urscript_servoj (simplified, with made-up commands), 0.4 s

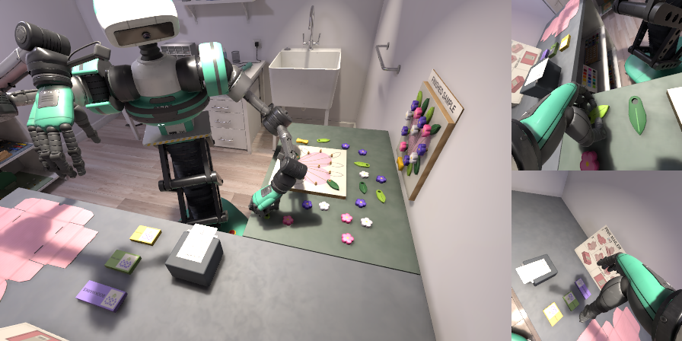R joints 109 40 -72 107 -106 98 -117, 487 -97 390, 0 0 -100, 100 0 0, 96, tips 15 -12 123, 21 106 124, 4 106 125, -13 107 122, -28 104 102. L joints 21 44 -13 91 78 -93 -81, 426 293 6, 0 7 -100, 8 99 7, 12, tips 18 -28 107, 18 -65 108, 6 -44 68, -10 -40 60, -21 -39 55. Torso joints 283. Base. Camera 961 198 667, -75 10 -65, 19 98 -7
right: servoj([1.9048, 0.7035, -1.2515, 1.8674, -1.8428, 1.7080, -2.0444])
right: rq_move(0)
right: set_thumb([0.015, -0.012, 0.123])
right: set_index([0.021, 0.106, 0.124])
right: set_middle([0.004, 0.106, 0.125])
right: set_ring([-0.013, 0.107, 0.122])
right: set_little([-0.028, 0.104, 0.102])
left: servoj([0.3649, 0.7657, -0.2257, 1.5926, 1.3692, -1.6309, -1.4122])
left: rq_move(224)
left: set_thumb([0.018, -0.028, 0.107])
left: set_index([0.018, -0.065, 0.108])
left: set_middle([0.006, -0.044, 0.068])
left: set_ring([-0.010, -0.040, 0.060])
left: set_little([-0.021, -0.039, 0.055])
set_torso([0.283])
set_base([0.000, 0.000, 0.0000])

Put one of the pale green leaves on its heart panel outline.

right: servoj([1.9065, 0.7031, -1.2504, 1.8660, -1.8418, 1.7091, -2.0454])
left: servoj([0.1801, 0.8425, -0.0195, 1.7914, 1.4015, -1.5789, -1.1578])
left: rq_move(255)
left: set_thumb([0.017, -0.030, 0.106])
left: set_index([0.019, -0.060, 0.106])
left: set_middle([0.006, -0.044, 0.067])
left: set_ring([-0.010, -0.041, 0.059])
left: set_little([-0.021, -0.040, 0.053])
set_base([0.000, 0.000, -0.0006])
